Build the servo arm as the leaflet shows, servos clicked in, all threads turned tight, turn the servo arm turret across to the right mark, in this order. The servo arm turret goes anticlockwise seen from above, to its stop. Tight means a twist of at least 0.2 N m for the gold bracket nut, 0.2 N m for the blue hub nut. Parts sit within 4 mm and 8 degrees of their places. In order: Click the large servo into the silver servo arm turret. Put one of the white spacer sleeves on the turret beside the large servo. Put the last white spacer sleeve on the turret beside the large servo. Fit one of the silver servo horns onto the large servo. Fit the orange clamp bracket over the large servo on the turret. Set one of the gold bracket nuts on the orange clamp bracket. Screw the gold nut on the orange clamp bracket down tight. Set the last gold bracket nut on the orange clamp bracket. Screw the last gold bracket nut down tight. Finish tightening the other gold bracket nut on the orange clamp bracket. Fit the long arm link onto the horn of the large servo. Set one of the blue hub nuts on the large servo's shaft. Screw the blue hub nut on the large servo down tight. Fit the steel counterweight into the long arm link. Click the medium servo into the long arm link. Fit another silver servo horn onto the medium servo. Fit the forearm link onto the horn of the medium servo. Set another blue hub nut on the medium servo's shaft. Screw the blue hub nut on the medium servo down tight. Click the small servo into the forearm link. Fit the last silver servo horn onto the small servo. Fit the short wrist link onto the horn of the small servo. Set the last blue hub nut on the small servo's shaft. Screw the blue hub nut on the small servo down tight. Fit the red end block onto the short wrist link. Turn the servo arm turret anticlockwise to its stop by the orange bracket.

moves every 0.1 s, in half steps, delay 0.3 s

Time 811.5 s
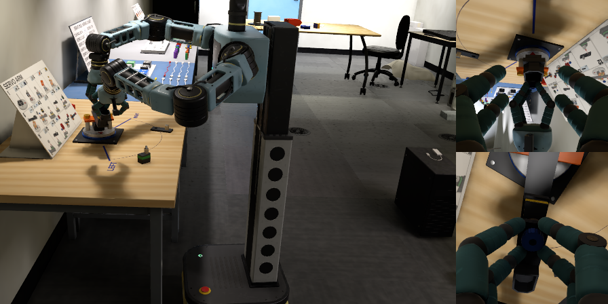C522 R390625669500600500580500560013t519486631i519514631m481514631r481486631e432562733 L404619635474571566407501462054t519535631i519465631m481465631r481535631e480588552

R502500501500360500500
R502500501499360502500
R502500501499360502500
R504498502500360500500
R504498502500360500500
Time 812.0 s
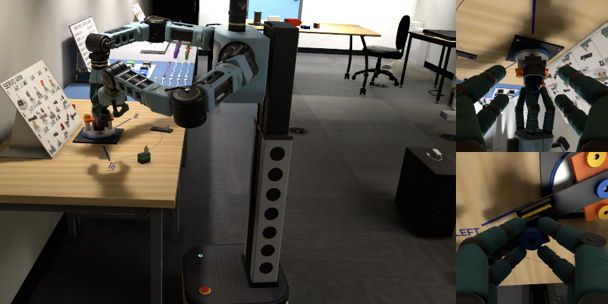C522 R390625669500600500494500600013t519486631i519514631m481514631r481486631e432564733 L404620636473571565408500461054t519535631i519465631m481465631r481535631e479589553

R503498504500358500500e499500497
R501500503500358500500
R501498503500360500500
R502500501500360500500
R502500501500362500500
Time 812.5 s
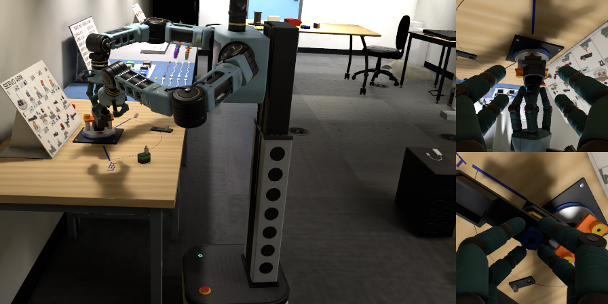C522 R390625669500600500413500549013t519486631i519514631m481514631r481486631e432565733 L404620636473571565408500461054t519535631i519465631m481465631r481535631e479589553

R502500501500378500500
R502498501500398500500
R504498502500434500500
hold
hold
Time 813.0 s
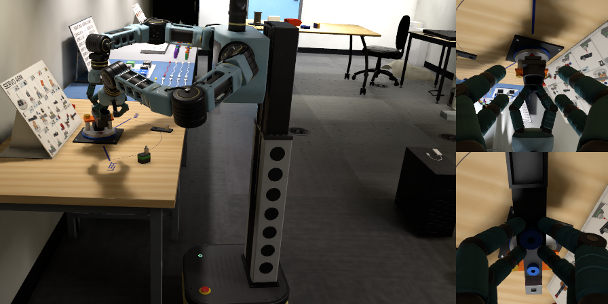C522 R390625669500600500409500459013t519486631i519514631m481514631r481486631e432565733 L404620636473571565408500461054t519535631i519465631m481465631r481535631e479589553

hold
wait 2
Rt500505500i500494500m500495500r500506500
hold
Rt500505500i500494500m500495500r500506500
Rt500505500i500494500m500495500r500506500
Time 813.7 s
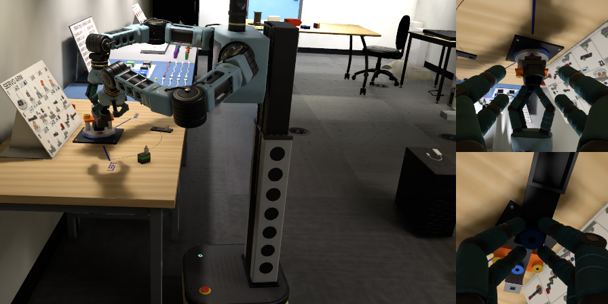C522 R390625669500600500420500440013t519486631i519514631m481514631r481486631e432566733 L404620636473571565408500461054t519535631i519465631m481465631r481535631e479589553

Rt500505500m500495500r500505500
Rt500503498i500494497m500494497r500506497
Rt500509495i500484491m500485492r500515491
Rt500513492i500479487m500479487r500521487
R501498503500514500500t500516492i500475485m500476485r500525485
R503498504499542502500t500518490i500472482m500473482r500528482
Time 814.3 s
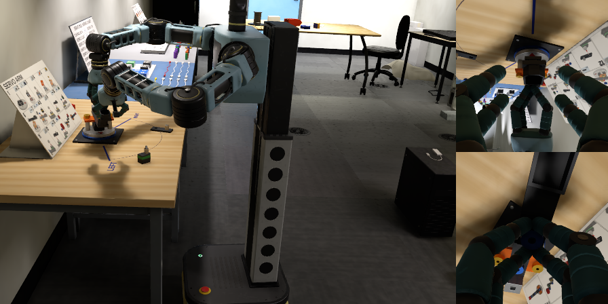C522 R390625669500600500420500440000t519493631i519507632m481507631r481493632e432566733 L404620636473571565408500461054t519535631i519465631m481465631r481535631e479589553

R503498504499578502500
R504498502499610502500t499518490i500471480m500472481r500529480
R502498501500632500500t499520488i500468477m500468477r500532477
R502498501500644500500t499521487i500467474m500465474r500534474e501490494
R501498503500648500500t500521486i500466472m500466473r500534473
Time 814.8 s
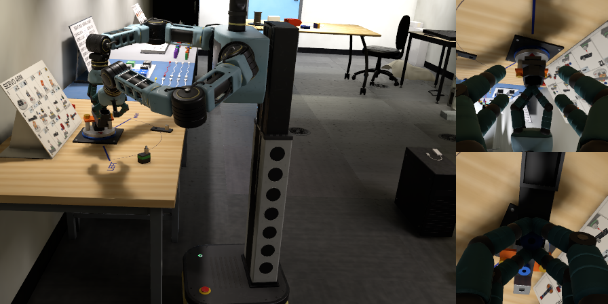C522 R390625669500600500410500456000t519495629i519505630m481505630r481495630e432566734 L404620636473571565408500461054t519535631i519465631m481465631r481535631e479589553

R503498504499650502500r500534472
R503498504497650501500i500465471
R504498502497650501500
R502498501497650501500
R501498503500650500500
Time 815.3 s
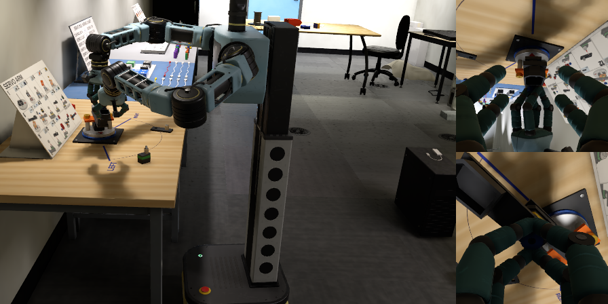C522 R390625669500600501414500550000t519498628i519503630m481504630r481497630e432564733 L404620636473571565408500461054t519535631i519465631m481465631r481535631e479589553

R501498503500652500500m500466472
R503498504500652500500
R503498504500650500500e499490493
R503498504500650500500
R503498504499650502500
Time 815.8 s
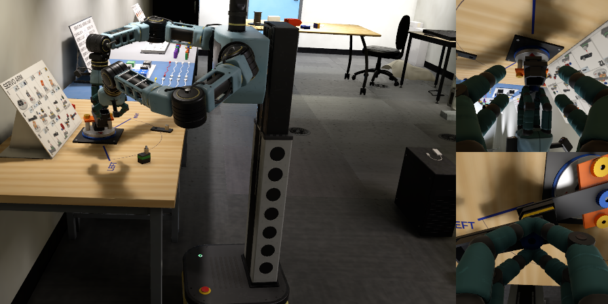C522 R390625668500600500502500600000t520497628i519505631m481504630r481497630e432564733 L404620636473571565408500461054t519535631i519465631m481465631r481535631e479589553

R504498502499650502500i500463469
R503498504497650501500
R503498504498650499500
R503498504498650499500
R503498504500650500500e500488491
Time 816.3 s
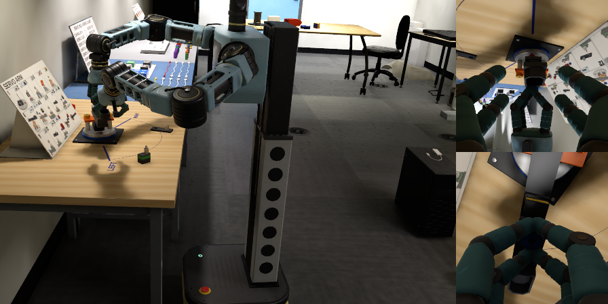C522 R390625668499600500588500547000t520497628i519506631m481504630r481498629e432562733 L404620636473571565408500461054t519535631i519465631m481465631r481535631e479589553

R504498502500650500500
R502498501498650499500
R502498501498650499500r500532474
R502498501498650499500
R502498501500640500500m500463470
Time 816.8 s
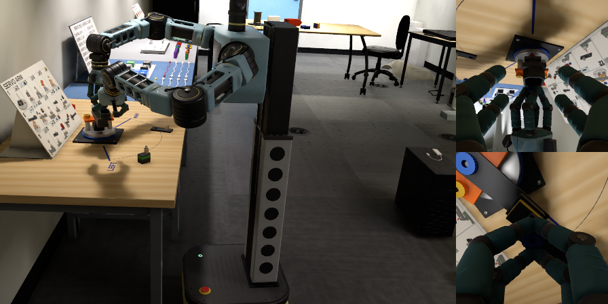C522 R390625669499600500584501446000t520497628i519506631m481505631r481499629e432560733 L404620636473571565408500461054t519535631i519465631m481465631r481535631e479589553

R502498501499624502500
R502498501499592502500
hold
R503498504500524500500
Rt499516491i500468477m500467477r500526481
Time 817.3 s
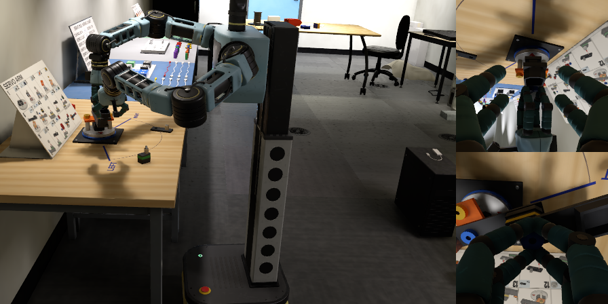C522 R390626669500600500499500400000t520497628i519506631m481507631r481499629e433558732 L404620636473571565408500461054t519535631i519465631m481465631r481535631e479589553

Rt499514492i500472480m500471480r500523484
Rm500472481
Ri500472481m500472481r500521485 L503500504
Rt499508496i500479487m500479487r500514491 L498512512
R502496501500494500500t499497500i500495495m500494495r500499499 L494524524
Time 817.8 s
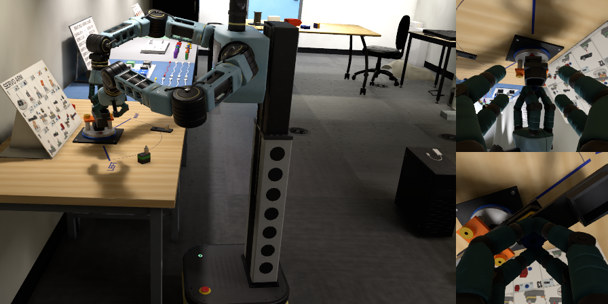C522 R390626669500600500476500403000t519497628i519506631m481507632r481500628e433557732 L404620636473571565408500461054t519535631i519465631m481465631r481535631e479589553

R502498501500470500500t499490502i500506499m500505499r500488502 L488534534
R502498501500440500500t500490503i500508500m500505500r500487503 L487540541
R504500502500404500500t500493502m500505500 L487540541
R504500502500378500500i500505501m500503500 L488538539
R504498502500360500500i500502500 L499528531
R502498501500354500500e499506497 L510516524
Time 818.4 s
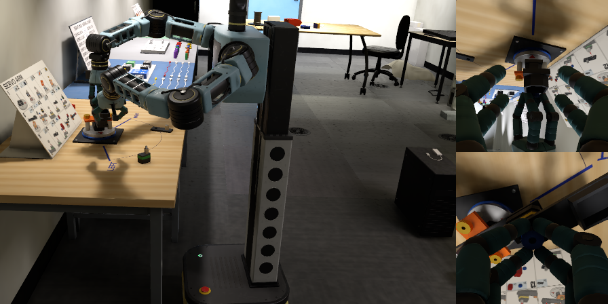C522 R390625669500600500489500401005t519489630i519510630m481511631r481491630e433558732 L402625640473571565408500462054t519535631i519465631m481465631r481535631e476591556

R502498501500350500500 L518506517
R502498501502350501500 L523502512
R504500502502350501500
R504500502502350501500
R504500502500350500500 L505500503
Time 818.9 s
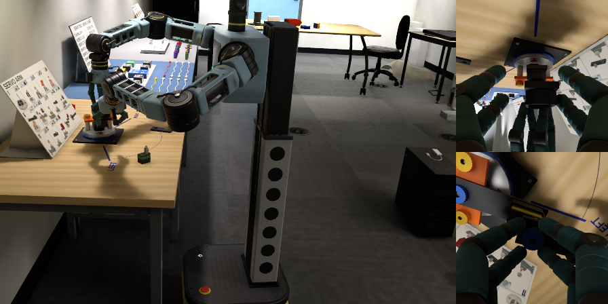C522 R390625669500600500566500425012t519486631i519514631m481514631r481486631e432559732 L401631646473571565408500461054t519535631i519465631m481465631r481535631e473594559

R502498501500350500500 Lr500498500
R502500501500350500500
R502498501502350501500
R502498501500350500500
R504498502500350500500
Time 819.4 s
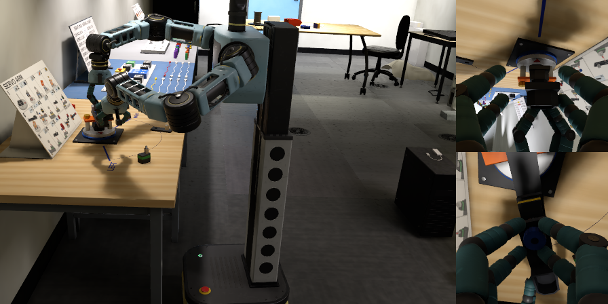C522 R390625669500600500598500521012t519486631i519515631m481514631r481486631e432562733 L404631647473571565408500461054t519535631i519465631m481465631r481536631e474594559

R503500504500350500500 Lr500497499
R501500503499350502500
R501500503499350502500e497502496
R502498501500350500500
R504498502500350500500r500501500
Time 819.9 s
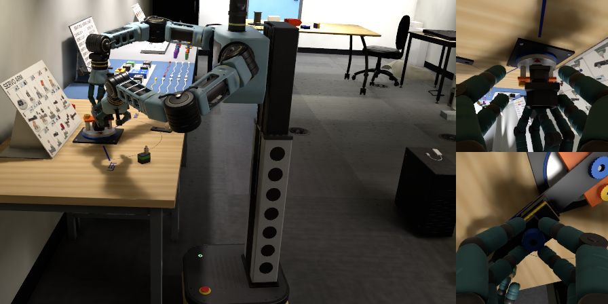C522 R390625669500600500519500598012t519486631i519515631m481514631r481486631e432564733 L404631647473571565408500461054t519535631i519465631m481465631r481536631e474594559

R504498502502350501500
R502500501500350500500
R502500501500350500500r500502499
R502500501500350500500
R502498501500354500500 Lr500499501
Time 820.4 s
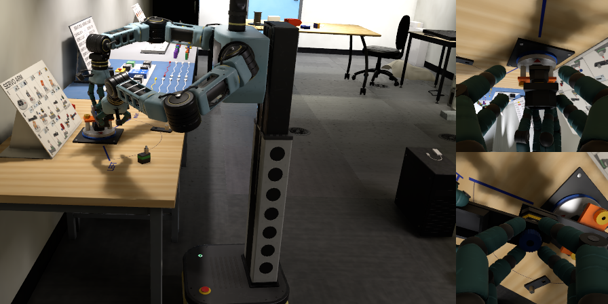C522 R390625669500600500424500565012t519486631i519515631m481514631r481485632e432564733 L404631647473571565408500461054t519535631i519465631m481465631r481535631e474594559

R502498501500368500500
R504498502500392500500
R503500504502430501500r500499500
R503500504502464501500r500499500
R501500503500486500500
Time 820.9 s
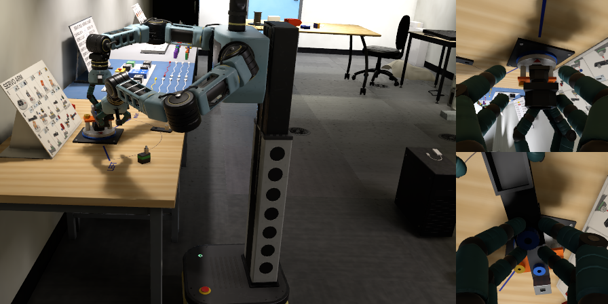C522 R390625669500600500405500467012t519486631i519515631m481514631r481486631e432566733 L404631647473571565408500461054t519535631i519465631m481465631r481535631e474594559

R502498501
hold
hold
Ri500496500m500495500r500504500 Lr500499499
R504498502
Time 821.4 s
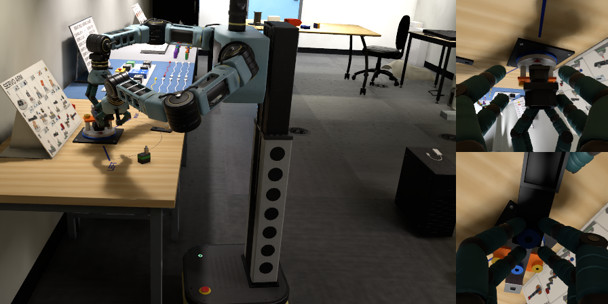C522 R390625669500600500420500440013t519486631i519515631m481514631r481486631e432566734 L404631647473571565408500461054t519535631i519465631m481465631r481535632e474594559

Ri500496500r500504500
Ri500496500m500495500r500504500
Ri500496500m500495500r500504500
R504500502i500496500m500495500r500504500
Ri500496500r500504500 Lr500499500
Rt500505499i500493497m500492497r500508497 Lr500500501
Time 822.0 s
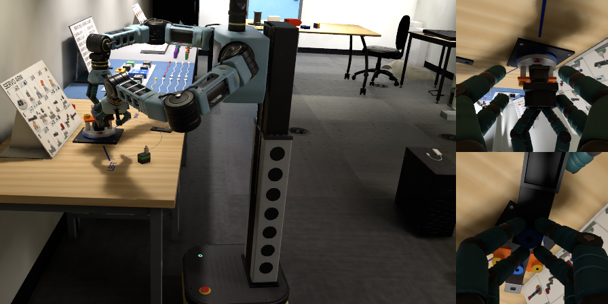C522 R390625669500600500420500440008t519486631i519510631m481509631r481490631e432566734 L404631647473571565408500461054t519535631i519465631m481465631r481535631e474594559

Rt500515494i500479488m500478487r500522488 Lr500500501
Rt500517492i500477486m500476485r500524485
R504498502500516500500t500515492i500478486m500474483r500526483 Lr500499500
R507498504500542500500t500515492i500476484m500472481r500528481
R507496504500578500500t500500502i500502502m500500501r500502500
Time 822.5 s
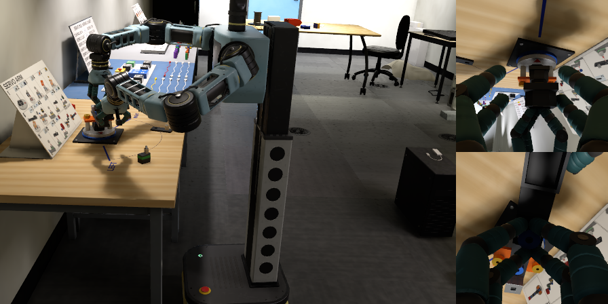C522 R391625669500600500420500440000t519490630i519503629m481504631r481493631e432566734 L404631647473571565408500461054t519535631i519465631m481465631r481535631e474594559

R507498504500610500500e501488498 Lr500500499
R505498503500632500500t499501502e501492498 L504498502
R504498502500644500500t499504500m500498499r500503500
R502500501500648500500t500503499i500497499m500494497r500505498
R502500501499650502500t500513493i500481490m500478488r500520489
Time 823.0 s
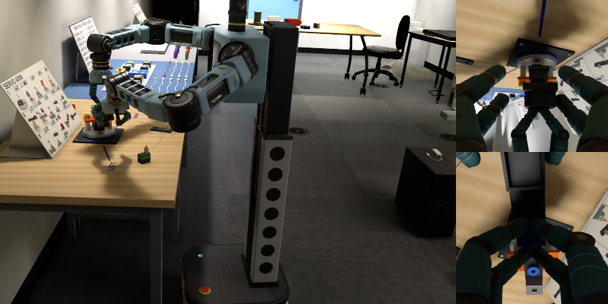C522 R391625669500600500404500471000t519491631i519504630m481506632r481493631e432566734 L404631647473571565408500461054t519535631i519465631m481465631r481535631e474594559

R502500501499650502500t500522487i500468478m500466476r500533477
R502498501499652502500t500526483i500463470m500461468r500538469
R502498501500650500500e502490496
R502498501500650500500
R502498501499650502500
